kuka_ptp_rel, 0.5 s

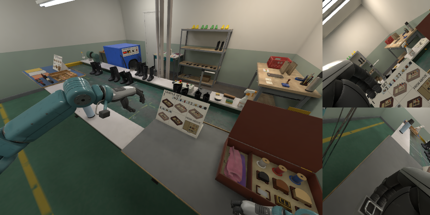R joints -39 28 22 112 72 -66 -74, 189 -351 88, 0 1 -100, 58 82 0, 30, tips 15 26 124, 21 71 125, 4 72 125. L joints 61 47 -49 116 60 -55 18, 500 109 454, 31 -28 -91, -66 62 -42, 41, tips 15 -19 124, 21 -75 125, 4 -75 125. Torso joints 542. Base. Head 0 37. Camera 103 0 742, 80 0 -60, 0 -100 0

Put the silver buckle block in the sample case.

R: PTP_REL {A1 -2.29, A2 -1.79, A3 5.94, A4 5.92, A5 -2.56, A6 0.69, A7 12.06}
R: GRIP(15.9)
R: SET_index({index_x -0.7, index_y -1.3, index_z 0.6})
R: SET_middle({middle_x 0.0, middle_y -0.7, middle_z 1.3})
L: GRIP(41.6)
